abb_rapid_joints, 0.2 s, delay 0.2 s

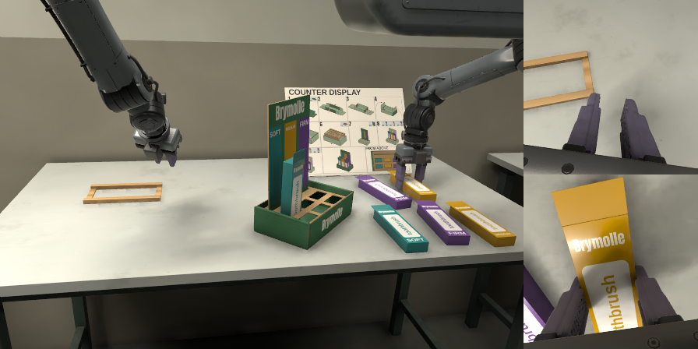R joints 49 36 -80 68 -62 -23 -68, 472 -276 19, 0 0 -100, 1 -100 0, 51. L joints 14 88 -73 112 13 -16 -116, 392 438 147, 68 -13 -72, -33 -93 -14, 26. Torso joints 578. Base. Camera -641 396 481, 92 -18 -34, -18 -98 3
T_ROB_R: MoveAbsJ [49.3,36.5,-80.4,68.0,-62.2,-22.8,-67.6], vmax, fine, tool0;
T_ROB_R: g_MoveTo 50.9;
T_ROB_L: MoveAbsJ [13.6,87.5,-72.8,111.7,12.9,-15.8,-115.7], vmax, fine, tool0;
T_ROB_L: g_MoveTo 26.0;
Set_torso [578.2];
Set_base [0.0,0.0,0.0];

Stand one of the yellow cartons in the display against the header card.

T_ROB_R: MoveAbsJ [50.0,42.0,-77.8,80.2,-64.9,-24.4,-62.5], vmax, fine, tool0;
T_ROB_R: g_MoveTo 49.1;
T_ROB_L: MoveAbsJ [13.6,87.6,-72.8,111.8,13.0,-15.8,-115.7], vmax, fine, tool0;
Set_base [-0.1,0.0,0.0];
